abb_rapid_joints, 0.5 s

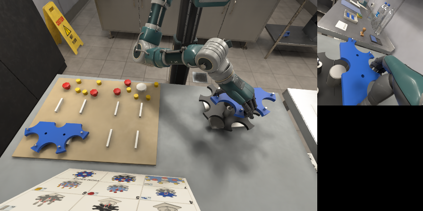R joints 30 24 -26 107 52 -77 -9, 529 -15 171, 1 18 -98, 65 75 14, 96, tips 26 -25 116, 21 91 126, 2 85 126, -15 90 124, -29 107 100. Torso joints 822. Base. Camera 808 -357 611, -58 13 -81, 17 98 4
MoveAbsJ [29.5,23.5,-26.2,107.2,52.5,-77.2,-9.0], vmax, fine, tool0;
g_MoveTo 96.0;
Set_thumb [25.7,-25.5,116.4];
Set_index [21.3,90.7,125.6];
Set_middle [2.4,84.9,126.5];
Set_ring [-15.1,89.8,123.7];
Set_little [-28.6,106.6,100.3];
Set_torso [822.1];
Set_base [0.0,0.0,0.0];

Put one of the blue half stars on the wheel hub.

MoveAbsJ [28.1,23.5,-26.2,106.3,52.6,-75.3,-10.2], vmax, fine, tool0;
g_MoveTo 83.8;
Set_thumb [15.0,-11.0,121.1];
Set_index [26.9,66.3,124.4];
Set_middle [3.1,64.8,121.6];
Set_ring [-17.6,66.7,121.6];
Set_little [-28.3,106.8,100.2];
Set_base [0.0,-0.1,0.0];
